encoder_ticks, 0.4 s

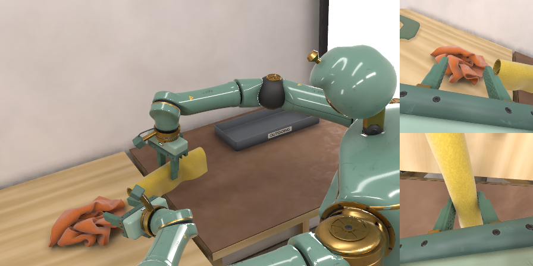R joints 110 8 -94 57 -125 107 -60, 653 -73 965, 16 -6 -99, 95 -27 17, 38. L joints 100 47 -104 115 14 -63 -65, 653 145 986, 95 -25 -21, -26 -97 0, 63. Torso joints 238. Base. Camera -7 833 1653, 46 -76 -46, -88 -47 -10
3302,2142,981,2695,624,3268,1367,38,3185,2579,870,3358,2206,1336,1304,63,238,0,0,2048

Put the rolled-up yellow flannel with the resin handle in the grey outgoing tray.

3309,2252,975,2806,624,3268,1390,28,3185,2579,870,3359,2206,1336,1304,63,238,0,0,2048
